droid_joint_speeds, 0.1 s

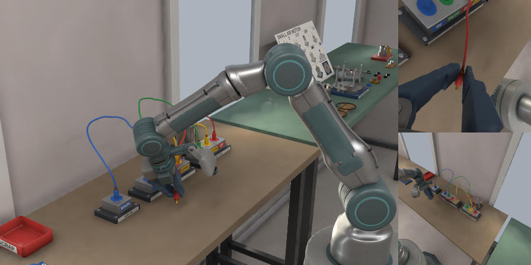R joints -10 27 97 -28 73 -80, 538 -21 919, -16 -49 -86, -95 -15 26, 12. Torso joints 46. Camera 169 1268 1664, 21 -90 -39, -97 -23 0

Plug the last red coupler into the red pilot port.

[-0.24, -0.04, 0.47, -1.23, -0.04, 0.68, 0.92, 0.000]
